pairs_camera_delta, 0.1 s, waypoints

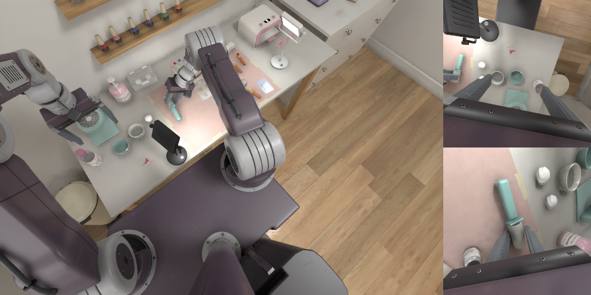R -237 -220 952, -52 37 77, -77 20 -61, 35. L -396 -57 642, 0 36 93, -78 59 -23, 110. Camera 838, 0 -36 -93

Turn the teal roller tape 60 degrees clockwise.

R: position x=+9 y=-6 z=-16 rotation rx=+0.1 ry=+0.3 rz=-0.4 | L: position x=+0 y=+0 z=+0 rotation rx=+0.1 ry=+0.0 rz=+0.0
